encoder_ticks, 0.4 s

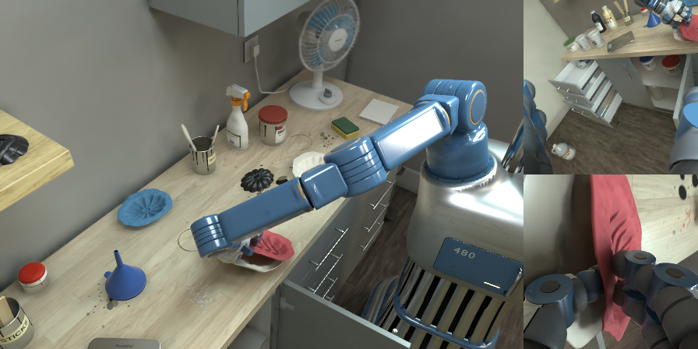R joints 16 81 -65 46 22 89 148, 393 -515 68, -64 -1 -77, -75 24 62, 0, tips 0 -10 113, 15 9 115, -15 11 115. L joints 3 11 -18 146 92 60 -100, 376 95 331, 51 -83 -23, -82 -39 -42, 115, tips 0 72 116, 15 -71 117, -15 -71 117. Torso joints 203. Camera 1006 -164 912, -67 -34 -66, -46 89 1
2226,2965,1303,2570,2302,3062,3736,0,0,-10,113,15,9,115,-15,11,115,2084,2169,1841,3712,3089,2730,913,115,0,72,116,15,-71,117,-15,-71,117,203

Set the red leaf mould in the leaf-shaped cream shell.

2207,2952,1312,2630,2327,2968,3740,0,0,-5,109,14,4,112,-13,4,111,2084,2169,1841,3711,3090,2730,913,115,0,72,116,15,-71,117,-15,-71,117,203
